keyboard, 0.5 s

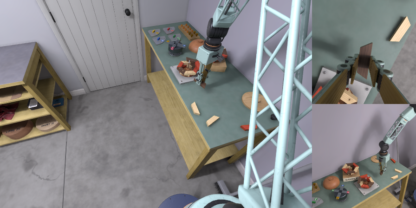R 302 673 733, 1 100 -1, -83 0 -55, 29. Base. Camera 795, 0 78 62, 100 0 0

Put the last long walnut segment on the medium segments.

> a67 r4 w116 q23 x9
